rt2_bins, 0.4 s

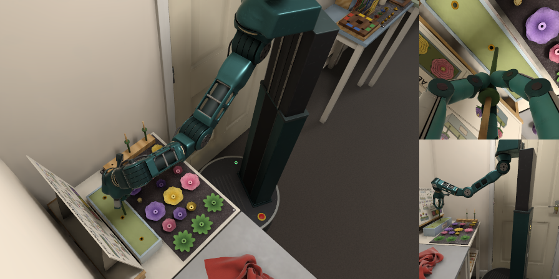R 612 224 213, 12 -3 -99, -70 71 -11, 3, tips 0 -7 152, 9 5 152, -9 5 152. Base. Camera 535 765 1249, -23 -53 -81, -94 34 5

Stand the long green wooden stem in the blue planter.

0 128 130 128 129 127 130 255 128 128 128 127 129 127 128 128 128 128 128 128
